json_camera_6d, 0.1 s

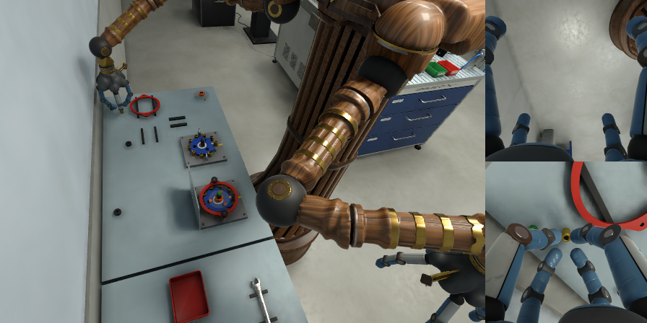R -589 -273 1281, -9 64 76, 46 71 -54, 25, tips 0 -22 179, 22 0 178, 0 23 179, -22 0 179. L 447 308 650, -9 64 76, -85 -45 28, 195, tips 0 110 179, 110 0 179, 0 -110 179, -110 0 179. Base. Camera 1763, 9 -64 -77
{"right": {"position": [-0.589, -0.273, 1.281], "rotation": [0.882, -0.306, 0.358, 0.462, 0.707, -0.536], "gripper": 0.025, "thumb": [0.000, -0.022, 0.179], "index": [0.022, 0.000, 0.178], "middle": [0.000, 0.023, 0.179], "ring": [-0.022, 0.000, 0.179]}, "left": {"position": [0.447, 0.308, 0.650], "rotation": [-0.523, 0.622, -0.583, -0.848, -0.453, 0.277], "gripper": 0.195, "thumb": [0.000, 0.110, 0.179], "index": [0.110, 0.000, 0.179], "middle": [0.000, -0.110, 0.179], "ring": [-0.110, 0.000, 0.179]}, "base": [0.000, 0.000, 0.000]}

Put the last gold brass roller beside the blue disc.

{"right": {"position": [-0.591, -0.262, 1.294], "rotation": [0.882, -0.304, 0.360, 0.462, 0.708, -0.534], "gripper": 0.026, "thumb": [0.000, -0.023, 0.179], "index": [0.022, 0.000, 0.178], "middle": [0.000, 0.023, 0.179], "ring": [-0.022, 0.000, 0.178]}, "left": {"position": [0.447, 0.307, 0.650], "rotation": [-0.522, 0.622, -0.583, -0.848, -0.453, 0.276], "gripper": 0.195, "thumb": [0.000, 0.110, 0.179], "index": [0.110, 0.000, 0.179], "middle": [0.000, -0.110, 0.179], "ring": [-0.110, 0.000, 0.179]}, "base": [0.000, 0.000, 0.000]}
